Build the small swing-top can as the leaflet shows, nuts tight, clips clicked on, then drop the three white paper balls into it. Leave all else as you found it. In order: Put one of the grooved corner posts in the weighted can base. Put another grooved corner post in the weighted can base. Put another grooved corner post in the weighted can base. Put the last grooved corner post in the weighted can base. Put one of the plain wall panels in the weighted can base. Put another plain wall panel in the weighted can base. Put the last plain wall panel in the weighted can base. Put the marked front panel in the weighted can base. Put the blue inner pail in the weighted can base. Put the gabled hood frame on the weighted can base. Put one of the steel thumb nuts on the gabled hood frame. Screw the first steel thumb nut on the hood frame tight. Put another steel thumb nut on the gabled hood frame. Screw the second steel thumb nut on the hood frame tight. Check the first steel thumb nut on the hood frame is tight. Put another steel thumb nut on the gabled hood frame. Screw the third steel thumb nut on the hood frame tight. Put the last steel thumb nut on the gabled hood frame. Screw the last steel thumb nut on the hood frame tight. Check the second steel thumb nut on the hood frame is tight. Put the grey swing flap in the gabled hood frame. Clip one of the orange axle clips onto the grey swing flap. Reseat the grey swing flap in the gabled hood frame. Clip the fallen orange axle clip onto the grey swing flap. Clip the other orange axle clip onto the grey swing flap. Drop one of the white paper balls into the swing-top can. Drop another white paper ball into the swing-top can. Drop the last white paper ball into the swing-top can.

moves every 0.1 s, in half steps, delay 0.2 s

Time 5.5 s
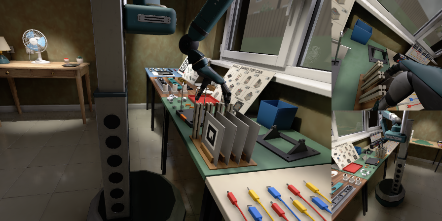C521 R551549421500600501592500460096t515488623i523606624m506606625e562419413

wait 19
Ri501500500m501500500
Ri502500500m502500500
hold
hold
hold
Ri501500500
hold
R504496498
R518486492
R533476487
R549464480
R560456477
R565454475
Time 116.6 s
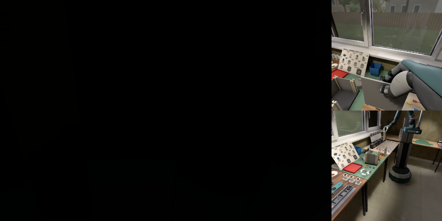C521 R562488383492580559599500514000t515538624i524552626m507553625e511369318

R558494411499524497500
R559498410499524497500t503514495
R560498408498526499500
R560498408500526500500
R557498410499524497500
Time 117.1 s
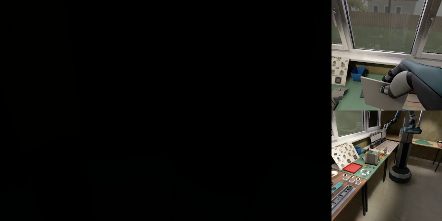C521 R576484361506580559600498493000t515538624i524552626m507553625e512365308

R549500424499520497500
R535500444498516499500
R521500468
R508500486
hold
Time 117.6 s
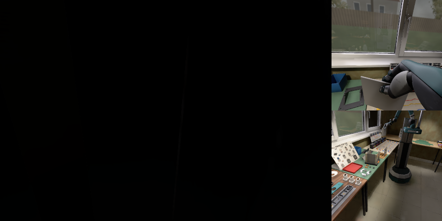C521 R590483341517580557596498473000t515538624i524552626m507553625e515365301

hold
hold
hold
B502500501
B509500503
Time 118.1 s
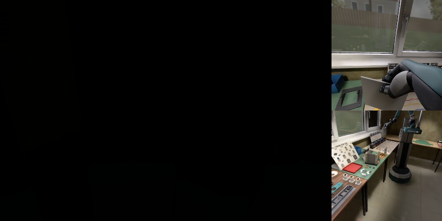C521 R591483340518581556596498472000t515538624i524552626m507553625e515365301

B520500507
B531500510
B540500514
B548501517
B555501519
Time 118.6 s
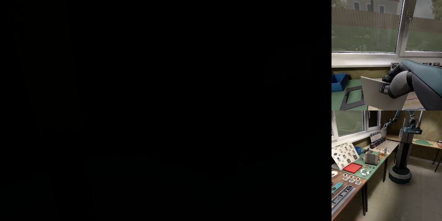C521 R586483348517581557597498474000t515538624i524552626m507553625e511365308

B561501519
B565501521
B567501523
B567502523
B565502522
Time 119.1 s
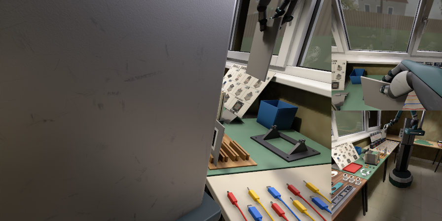C521 R568484378514581558598498480000t515538624i524552626m507553625e494365336

B561501519
B557501517
B551501517
B543501514
B533501510
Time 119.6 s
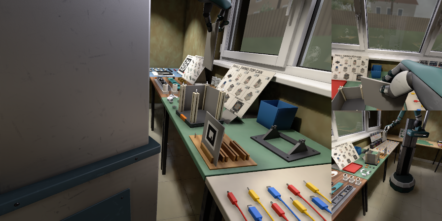C521 R539484417509581558599497489000t515538624i524552626m507553625e471365366

B523500507
B513500503
Rt504514495i497491496 B505500501
B505500496
B510500490
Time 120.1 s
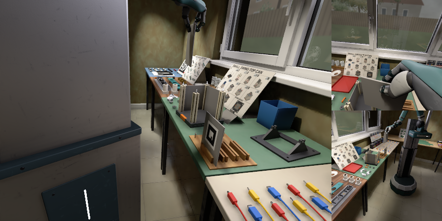C521 R525484434507581559600497492000t515538624i524552626m507553625e460365380

B516500484
B522500479
R500500500 B528500473
B533499467
B538499462
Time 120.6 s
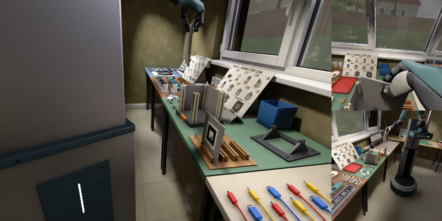C521 R525483435508581559599498489000t515538624i523552626m507553625e457365385

B543499459
B549498454
R500500500 B553498449
B556497447
B560497443
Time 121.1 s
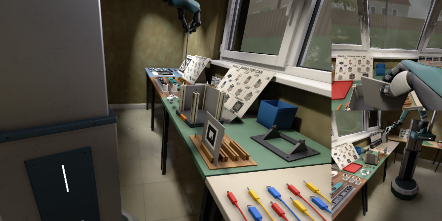C521 R524483439517581557597498474000t515538624i523552626m507553625e449365399

B563497441
B566496438
B569496435
B571495434
B572495432
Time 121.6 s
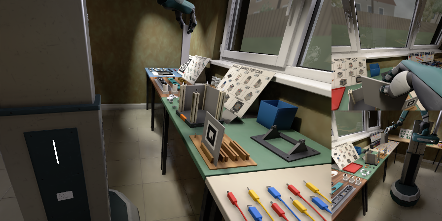C521 R523484446529581551588497453000t515538624i523552626m507553625e442365423

B573495433
R501500498 B573495433
B573495432
B573495433
B572495434
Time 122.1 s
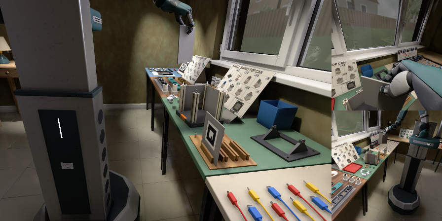C521 R524484454542581542573497432000t515538624i523552626m507553625e440365454

B570495435
B568496437
B566496440
B564496441
B561496444
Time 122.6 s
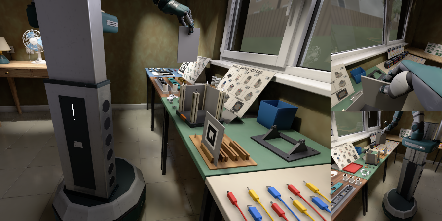C521 R527484462551581530554497416000t515538624i523552626m507553625e445365483

B557497448
R501500498 B552497453
B548497455
Rt503514495i498492497 B543497460
B538498466
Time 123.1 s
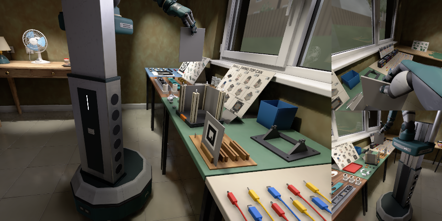C521 R532484468556581519535497406000t515538624i523552626m507553625e456365506

B533498472
B529499476
R500498500 B523499481
B517499486
B511499491
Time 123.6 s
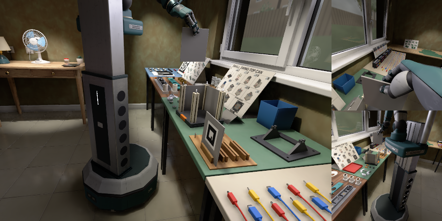C521 R534484471558581511522497403000t515539624i523552626m507553625e465365518

B505499496
hold
hold
R500500500
hold
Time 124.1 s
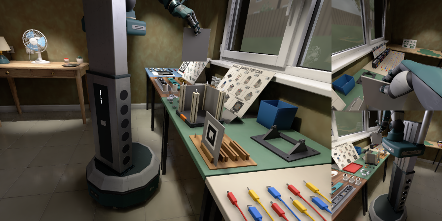C521 R536483473558581509519497402000t515539624i523552626m507553625e467365522

hold
hold
hold
hold
hold
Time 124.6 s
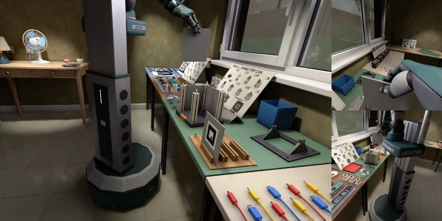C521 R536484472558581509519497402000t515539624i523552626m507553625e467365522

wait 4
R503502499
R515514490
R529526478499498502500
R548542465498496503500
R559554458498496503500
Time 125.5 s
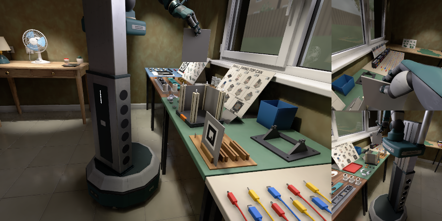C521 R537485472559581509519498402000t515539624i523552626m507553625e469366520

R561558454498496503500
R560556456496496502500
R549556464496496502500t502513496
R538556471
R522548483
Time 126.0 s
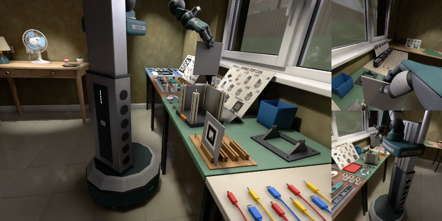C521 R552499461555583510523497403000t515539624i523552626m507553625e484380508

R508542493
R501538498498500499500
R498536499
R498522499
hold
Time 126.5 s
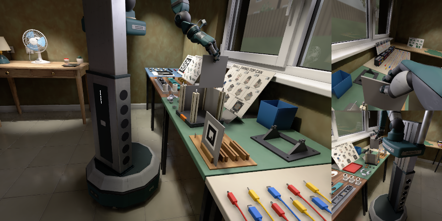C521 R558511457555583511525496403000t515538625i523552626m507553625e492391502

R500498500500500500500
hold
hold
hold
hold
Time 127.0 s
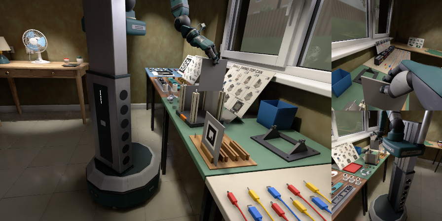C521 R558515457555583510525496403000t515538625i523552626m507553625e493393501

hold
R497500501503502499500
R496502500503504499500
R497504498
R498508499
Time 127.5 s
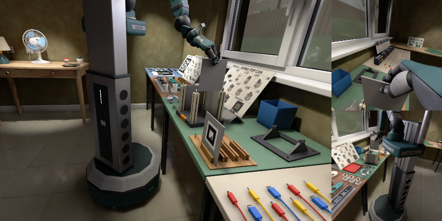C521 R558515457555583511524497403000t515538625i523552626m507553625e493393501

R500508500
R500508500
R500510500
R499512502
R499508502
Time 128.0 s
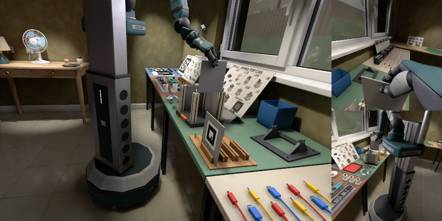C521 R558517456555583511523497403000t515538625i523552626m507553625e494395500

hold
hold
hold
hold
hold
R498522499501502498500
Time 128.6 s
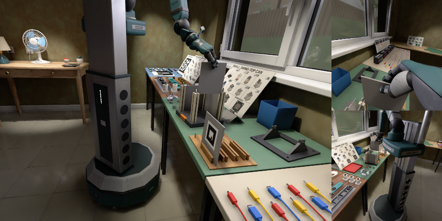C521 R557519456555583511523497403000t515538625i523552626m507553625e495396499

R497544501
R498556499502502497500
R498556499
R496560500501502498500
R498562499
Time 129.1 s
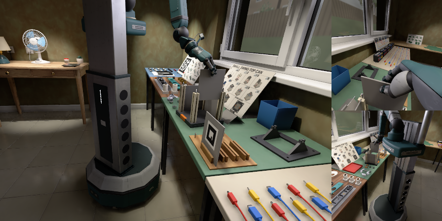C521 R557528456557582511521498402000t515538625i523552626m507553625e497403497

R498564499
R500564500
R497564501
R497560501
R498546499
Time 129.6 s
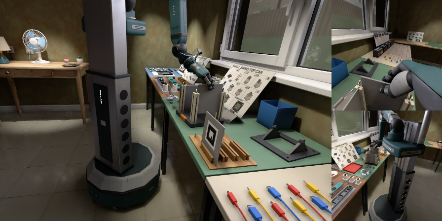C521 R557544456557581511521498402000t515538625i523552626m507553625e502418492

R498530499
R498514499
hold
hold
Rt501507498i500496499m499498499
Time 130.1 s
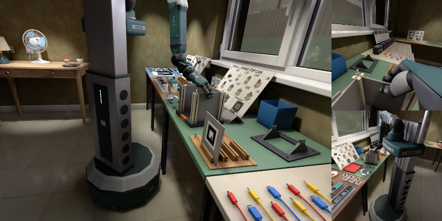C521 R557555456557581510521498402000t515538625i523552626m507553625e504428491

Rt499500500i500499500m500499500
Rt500498500i500502500m500502500
Rt500496500i500507501m500504500
Rt500490499i499513499m500511499
Rt500489500i499513499m500511500
Rt500494500i500508499m500508500
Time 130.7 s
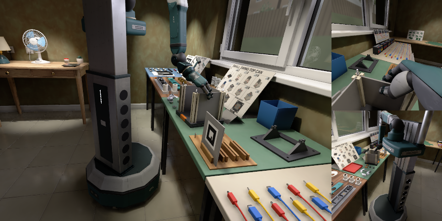C521 R557555456557581510521498402006t515535625i524556627m507556625e504429491

Rm500503500
Ri501500500
hold
R500486500
R500462500
R502436501
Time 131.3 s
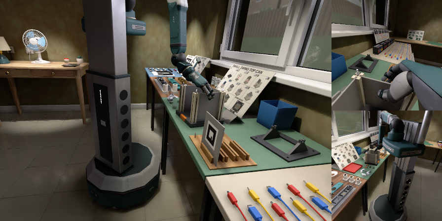C521 R557555456557581510521498402023t515528625i524566625m507566625e504429491

R503418502499496502500
R511426502493490508500
R522450501486482513500
R530474504484476516500
R534488506483474518500
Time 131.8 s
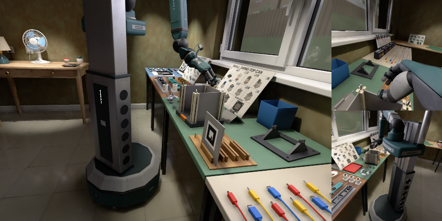C521 R558537456554584510526495404023t515528625i524566625m507566625e501413494

R532494505481474517500
R532496505481474517500
R532498505481474517500
R531500506482474515500
R531500506482474515500
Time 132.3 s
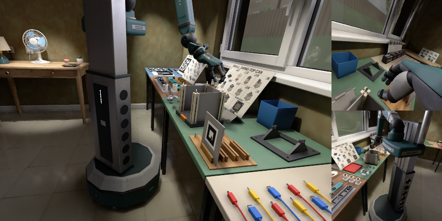C521 R566535457537593506550485415023t515528625i524566625m507566625e502410497

R531498506482474515500
R529498505480474514500
R529500505480474514500
R531500506482474515500
R531498506482474515500
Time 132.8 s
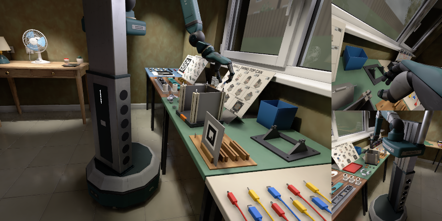C521 R574535458523597496572480433023t515528625i524566625m507566625e505412500

R531498506480474514500
R531500506480474514500
R528500507480474514500
R528500507480474514500
R531500506480474514500
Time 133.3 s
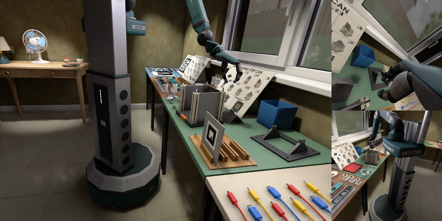C521 R581535459513598484587481455023t515528625i524566625m507566625e508414502

R531500506480472514500
R528502507480474514500
R528506507480474511500
R530510508480474511500
R528518507481474512500
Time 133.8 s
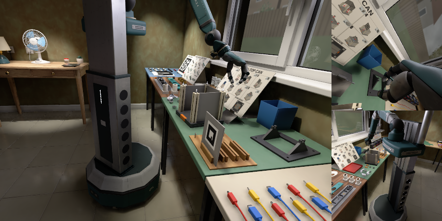C521 R589535460505595468598488482023t515528625i524566625m507566625e511418505

R527528506481474512500
R524542507482478511500
R518546506487484506500
R508538502
R502524501
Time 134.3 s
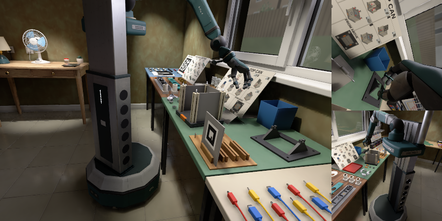C521 R596542461505588453600498507023t515528625i524566625m507566625e515427507

R499510502500500500500
hold
hold
hold
B498500500
B491500501
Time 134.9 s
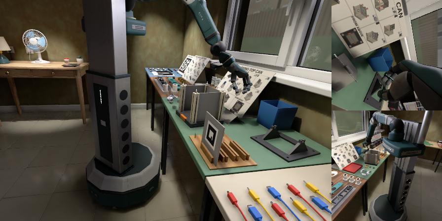C521 R597548461505587451599500510023t515528625i524566625m507566625e516433507

B482500501
B473500497
B464501493
B456501493
B449501496
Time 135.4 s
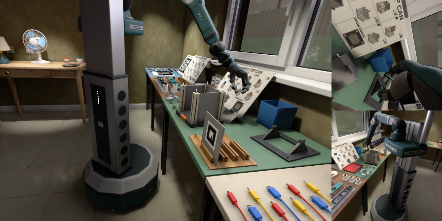C521 R596548461506587451599500513023t515528625i524566625m507566625e512433503

B443502499
B438502500
B435502503
B433502506
B431502507
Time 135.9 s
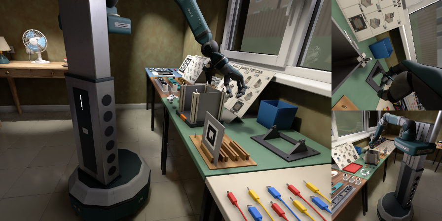C521 R580548438507587451599500514023t515528625i524566625m507566625e497433480

B432502509
B434502511
R502500501 B437501512
B440501512
B446501510
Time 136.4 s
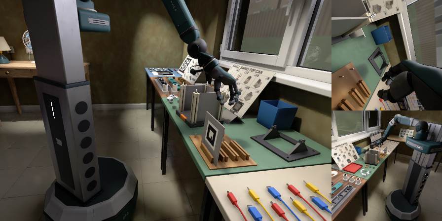C521 R562548411508587451599500517023t515528625i524566625m507566625e478433451

B453501509
B460501509
B468501508
B477501506
B487501504
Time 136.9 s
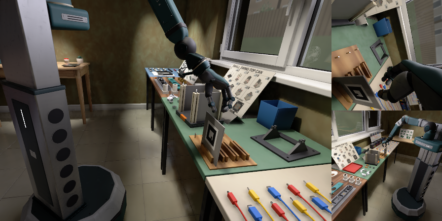C521 R550548391510587452598500520023t515528625i524566625m507566625e464433430

hold
hold
hold
hold
hold
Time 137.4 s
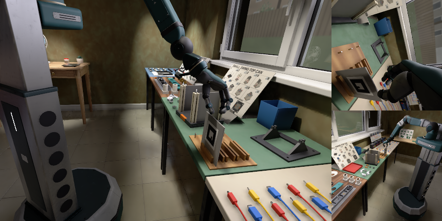C521 R547548389510587452598500521023t515528625i524566625m507566625e461433425

hold
hold
hold
hold
hold
